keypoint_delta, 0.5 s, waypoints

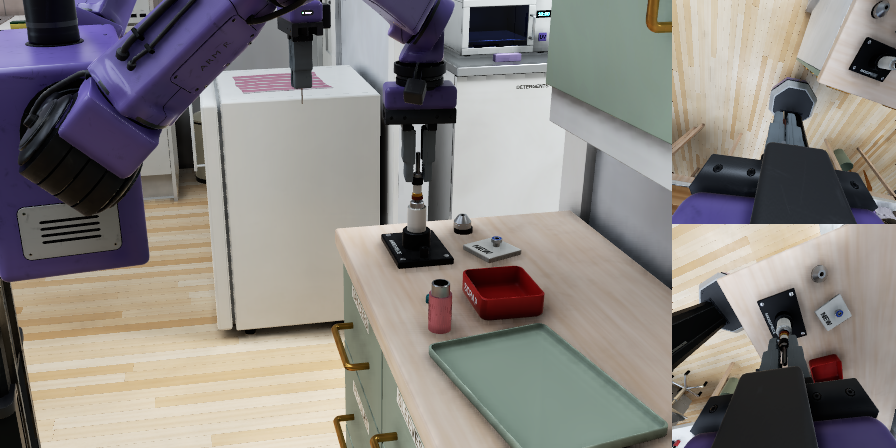R 108 345 1084, 0 100 0, 100 0 2, 14. L -59 251 1271, 0 100 0, 29 0 -96, 5. Base. Camera 467, -1 36 93, 100 2 0

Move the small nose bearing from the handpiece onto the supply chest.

R500513500514500501486500500 L500500500499500505502500495 B500500500
